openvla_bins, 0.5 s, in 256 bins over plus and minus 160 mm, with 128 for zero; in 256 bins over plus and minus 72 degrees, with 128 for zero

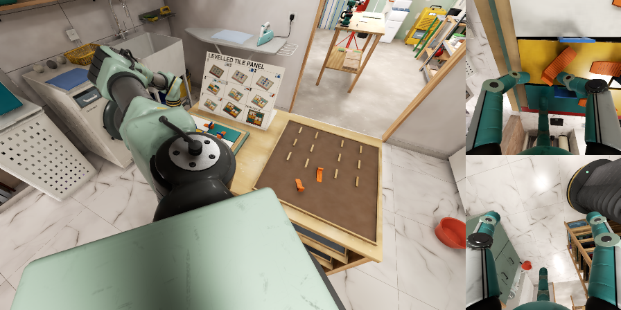R 461 564 14, 0 64 76, -33 -72 61, 142, tips 0 -82 147, 71 41 147, -71 41 147. L -261 -116 875, -10 64 76, 99 4 10, 51, tips 0 34 146, 29 -17 146, -29 -17 146. Base. Head 71 50. Camera 642, 0 -64 -76

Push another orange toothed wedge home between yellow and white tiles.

128 128 128 128 128 128 255 128 128 128 128 128 128 128 128 128 129 123 120 128 128 128 91 128 128 128 128 128 128 128 128 128 128 128 128 128 128
